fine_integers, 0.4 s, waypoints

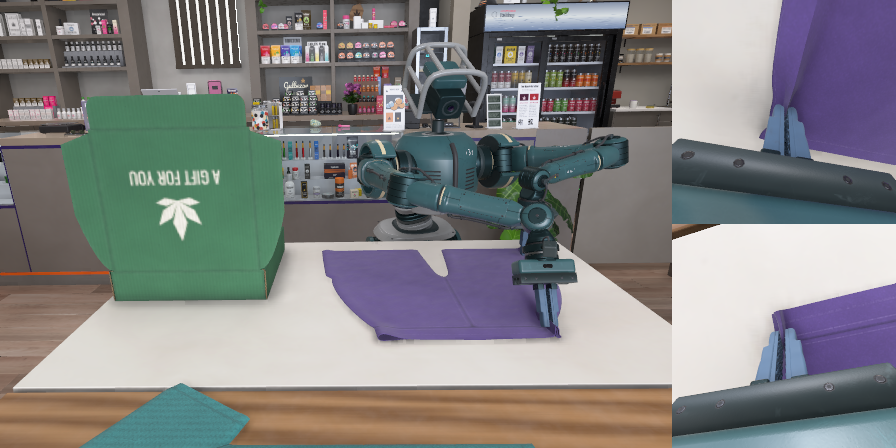R 681 -74 18, 48 -13 -87, -26 -96 -1, 6. L 330 137 15, 0 1 -100, -27 -96 -1, 3. Base. Camera 1324 -671 472, -92 24 -30, 25 97 -2
68054,-7399,1842,29471,-3965,7929,586,33039,13678,1476,-31050,4260,63,268,0,0,0

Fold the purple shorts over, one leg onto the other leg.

68018,-7800,1549,29462,-3991,7871,559,33006,13403,1372,-31058,4264,116,527,-14,-2,1
